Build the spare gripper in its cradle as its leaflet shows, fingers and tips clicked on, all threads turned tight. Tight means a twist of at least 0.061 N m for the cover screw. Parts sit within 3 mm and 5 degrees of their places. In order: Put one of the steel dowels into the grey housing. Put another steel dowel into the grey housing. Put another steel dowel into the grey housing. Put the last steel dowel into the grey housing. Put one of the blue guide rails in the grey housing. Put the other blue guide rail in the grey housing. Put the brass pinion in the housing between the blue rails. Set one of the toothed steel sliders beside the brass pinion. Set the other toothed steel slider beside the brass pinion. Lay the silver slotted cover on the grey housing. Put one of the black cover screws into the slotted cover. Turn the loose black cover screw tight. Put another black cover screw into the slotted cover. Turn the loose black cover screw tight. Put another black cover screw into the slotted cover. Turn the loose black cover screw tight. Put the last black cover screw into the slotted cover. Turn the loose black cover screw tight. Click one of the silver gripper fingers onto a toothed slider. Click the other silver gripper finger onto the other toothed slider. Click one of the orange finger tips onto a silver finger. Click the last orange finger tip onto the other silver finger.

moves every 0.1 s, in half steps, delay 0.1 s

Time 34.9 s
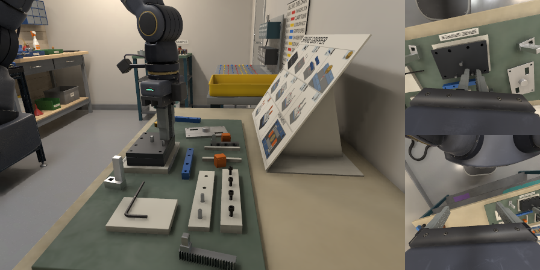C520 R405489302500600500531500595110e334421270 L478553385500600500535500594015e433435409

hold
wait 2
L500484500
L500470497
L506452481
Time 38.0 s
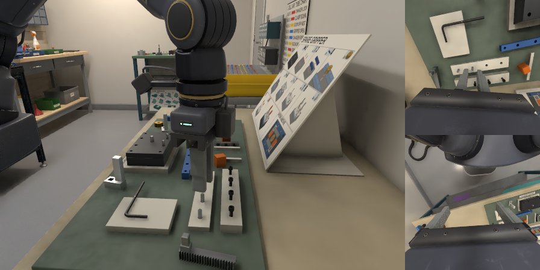C520 R405489302500600500531500595110e334421270 L498555336500600500534500594020e448453379

L497520500
L497510500
hold
hold
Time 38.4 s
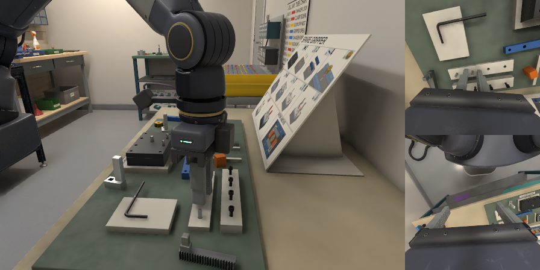C520 R405489302500600500531500595110e334421270 L498560336500600500535500594020e450455378

L499498501500500500480
hold
hold
hold
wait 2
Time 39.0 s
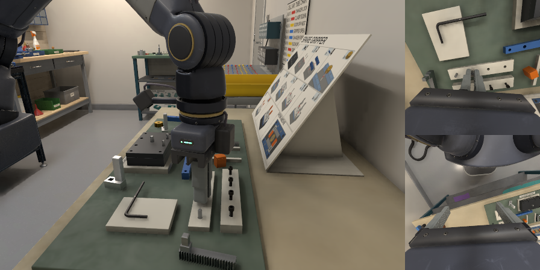C520 R405489302500600500531500595110e334421270 L498560336500600500534500594005e450455378

hold
hold
L499486501e499496507
L499470501e495488512
L493454507e487474518
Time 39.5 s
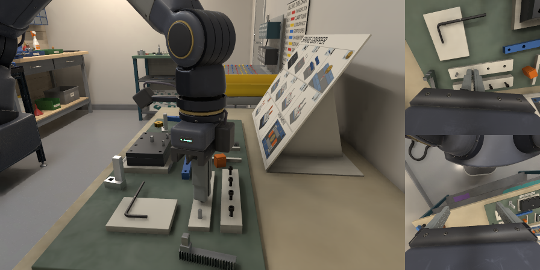C520 R405489302500600500531500595110e334421270 L498558336500600500535500594005e450455378

L483448519
L457454545
L435468570
L422484588500500500500
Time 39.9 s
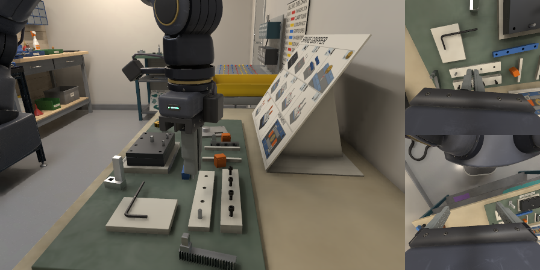C520 R405489302500600500531500595110e334421270 L492549342500600500535500594005e445447384

L419492594
L415498596
L416498594
L422500588
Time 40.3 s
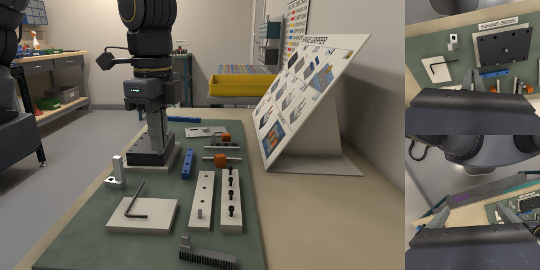C520 R405489302500600500531500595110e334421270 L476548361500600500535500594005e435435396

L432498576
L449498554
L468498533
L484500515
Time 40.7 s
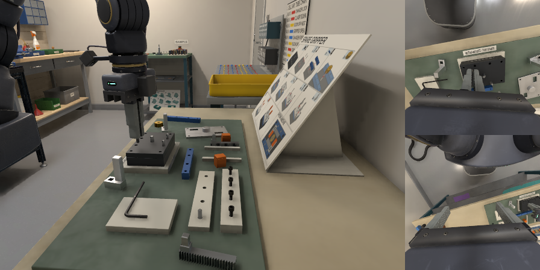C520 R405489302500600500531500595110e334421270 L464548375500600500535500594005e426429406

hold
hold
L499498501
hold
hold
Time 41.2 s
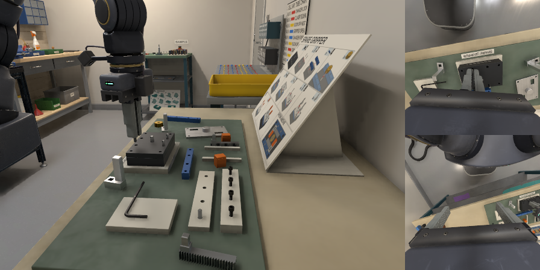C520 R405489302500600500531500595110e334421270 L463548376500600500535500594005e424428407

hold
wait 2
L499504499
L499510499
L500514500
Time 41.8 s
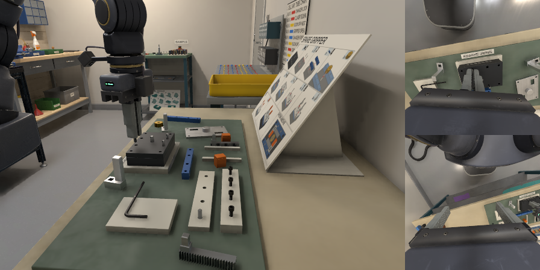C520 R405489302500600500531500595110e334421270 L463549376500600500535500594005e425428407

L499514501
L499516501
L497514500
L497510500
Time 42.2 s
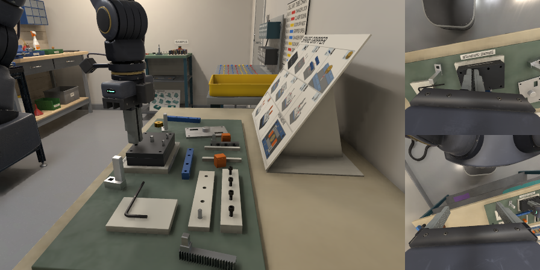C520 R405489302500600500531500595110e334421270 L463552376500600500535500594005e427430406

hold
hold
L497502500500500500510
L497502500500500500508
hold
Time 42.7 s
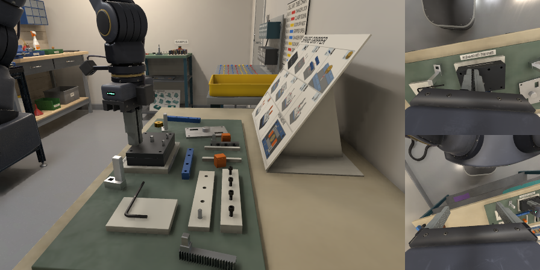C520 R405489302500600500531500595110e335421270 L463552376500600500535500594005e428430405

hold
hold
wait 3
L500486500
L501472499
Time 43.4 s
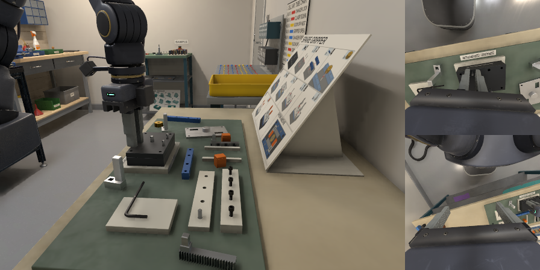C520 R405489302500600500531500595110e334421270 L463553376500600500535500594013e428430405

L508454488
L517444472500500500507
L538456443
L555478417
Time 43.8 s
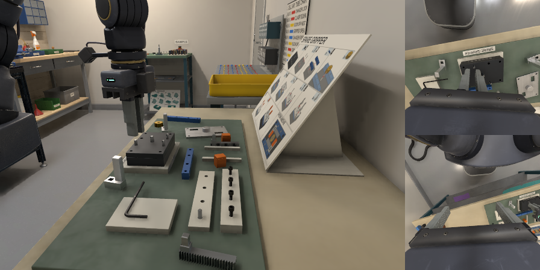C520 R405489302500600500531500595110e334421270 L465545373500600500535500594013e424428406

L565494403
L568498400
L565500403
L565500403
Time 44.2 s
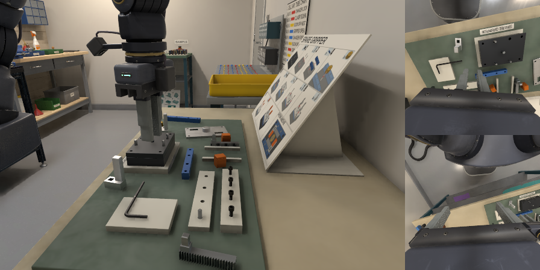C520 R405489302500600500531500595110e335421270 L477542355499600500535500594020e433433395

L566502401
L565510405
L555528417
L540542440
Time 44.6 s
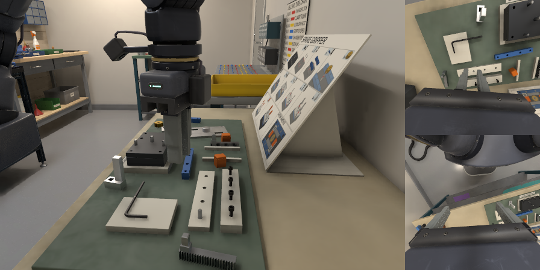C520 R405489302500600500531500595110e334421270 L491543335499600500535500594020e442444381

L523542465
L510532485
L503516500
L500506503
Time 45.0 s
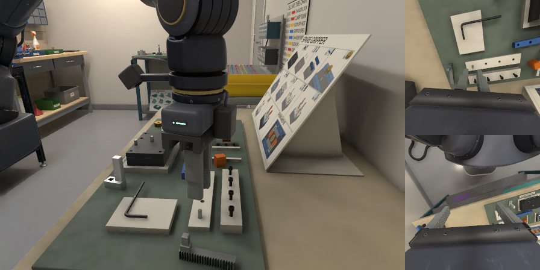C520 R405489302500600500531500595110e334421270 L497551326499600500535500594020e447453373

hold
hold
hold
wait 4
L499506501
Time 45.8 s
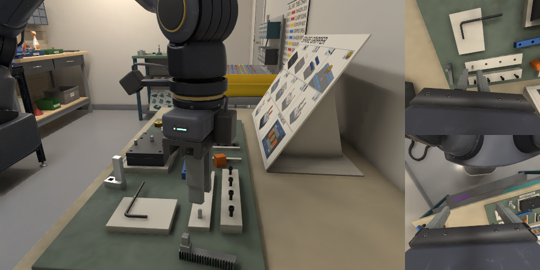C520 R405489302500600500531500595110e334421270 L497552326500600500535500594020e448454373

L499514501
L497526503
L496532502e511520499
L497530500
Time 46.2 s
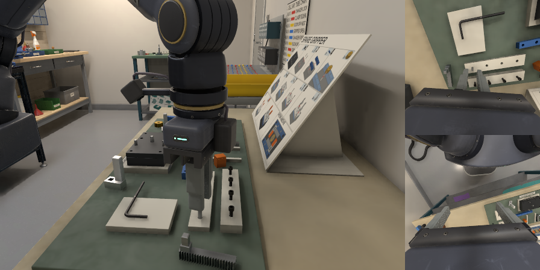C520 R405489302500600500531500595110e334421270 L497556326500600500535500594020e448455372

L499522501
L499510501
hold
hold
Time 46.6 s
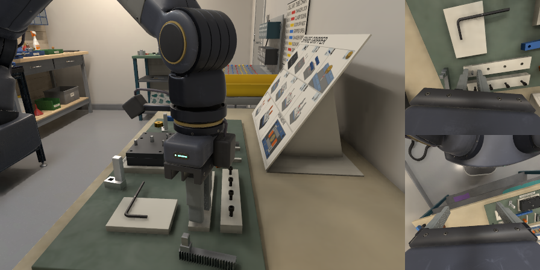C520 R405489302500600500531500595110e334422270 L497560326500600500535500594020e450458372

L499498501500500500480
hold
hold
hold
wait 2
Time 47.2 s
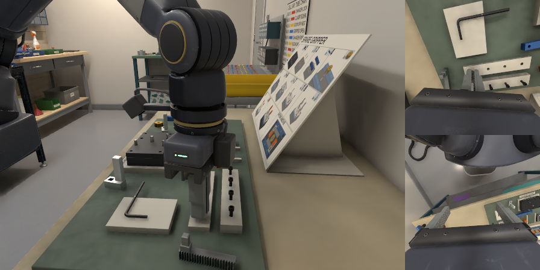C520 R405489302500600500531500595110e334422270 L497560326500600500535500594005e450458372

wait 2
L497488500
L497474500
L499456501
L496450504
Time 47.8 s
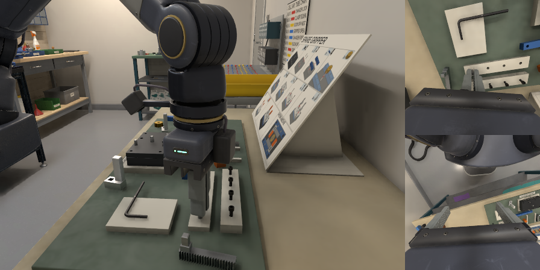C520 R405489302500600500531500595110e334422270 L497557326500600500535500594005e449456373

L486454525
L470466549
L458480578
L448490595
